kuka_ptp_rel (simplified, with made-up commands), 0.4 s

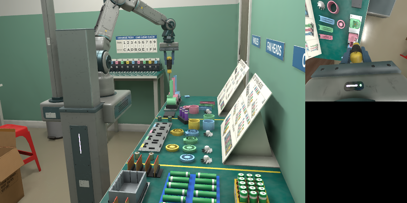R joints 1 33 -46 97 26 62 111, 482 -289 1075, -1 0 -100, -24 97 0, 31. Torso joints 583. Base. Camera -1285 -549 1285, 95 20 -24, 20 -98 -4

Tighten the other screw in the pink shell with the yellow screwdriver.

PTP_REL {A1 6.17, A2 -7.11, A3 8.19, A4 5.71, A5 -7.98, A6 -3.81, A7 -38.24}
GRIP(0.2)
